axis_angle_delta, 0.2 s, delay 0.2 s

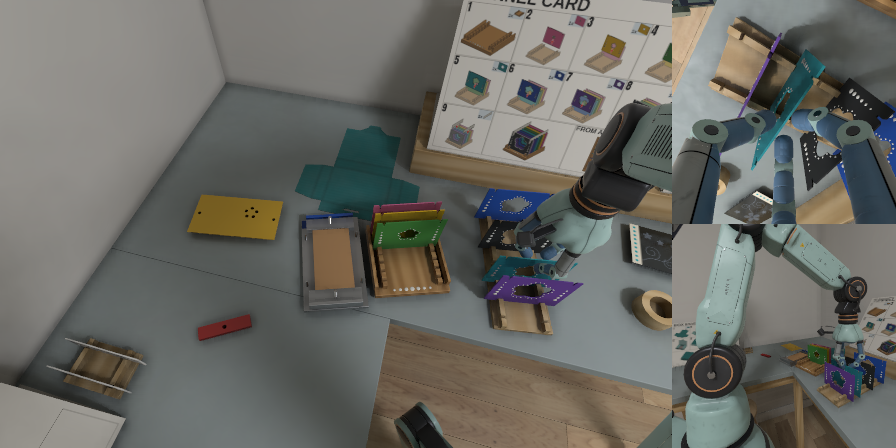R 210 -315 105, 0 0 -100, 75 -67 0, 18, tips 0 -17 147, 15 8 147, -15 8 147. Base. Camera 168 127 638, 45 -32 -83, -58 -81 0

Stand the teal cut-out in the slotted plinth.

position: 0.0 0.0 -0.2; gripper: 0.9; thumb: 0.0 0.5 0.0; index: -0.5 -0.3 0.0; middle: 0.4 -0.2 0.0
base: 0.0 0.0 0.0
